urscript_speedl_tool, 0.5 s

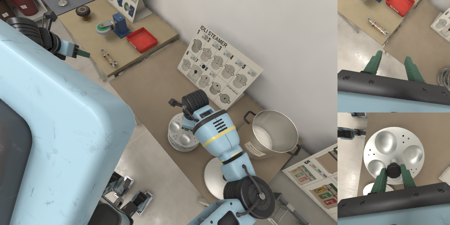R 102 683 260, 1 100 -1, 28 1 96, 32. L -354 503 506, 23 82 52, 92 0 -40, 55. Base. Camera 852, 2 91 42, 100 -2 0

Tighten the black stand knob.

speedl(in_tool([-0.001, 0.000, 0.001, 0.01, 0.01, 2.06]), a=5) # right
rq_move(201) # right
speedl(in_tool([0.000, 0.000, 0.000, 0.00, 0.00, 0.00]), a=5) # left
rq_move(128) # left
set_base([0.000, 0.000, 0.000])
